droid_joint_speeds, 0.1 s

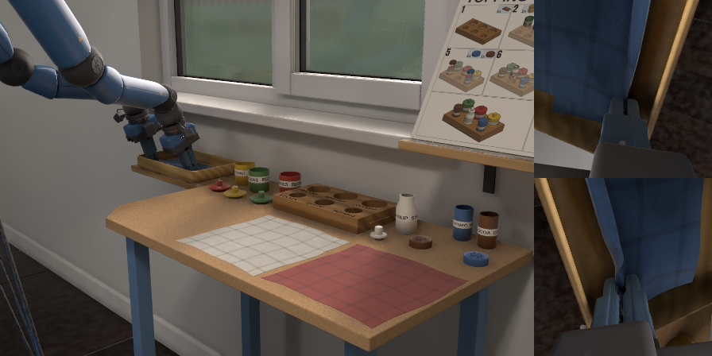R joints -21 31 46 -10 -56 -64, 649 -28 31, 38 0 -93, 93 -1 38, 7. L joints -6 25 57 -2 -65 -84, 644 161 34, 30 0 -95, -95 0 -30, 2. Torso joints 734. Base. Camera -380 -1446 447, 66 71 -25, 73 -68 -1

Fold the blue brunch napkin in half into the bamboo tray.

[0.00, 0.01, -0.02, 0.00, 0.01, 0.00, 0.93, 0.00, 0.01, -0.01, 0.00, 0.01, 0.00, 1.00, 0.000, 0.000, 0.000, 0.00]
